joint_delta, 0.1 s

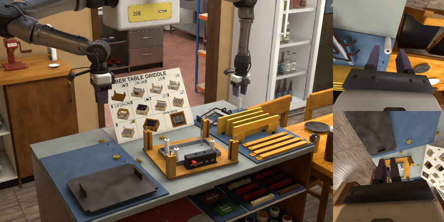R joints 66 74 -95 130 66 -73 -25, 342 -339 334, 1 -1 -100, -99 10 -1, 13. L joints -50 79 -31 96 34 -16 48, 46 563 101, 0 0 -100, 0 100 0, 42. Torso joints 652. Base. Camera 1614 -820 846, -80 47 -38, 51 86 0

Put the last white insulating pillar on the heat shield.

L513496491496509498489500
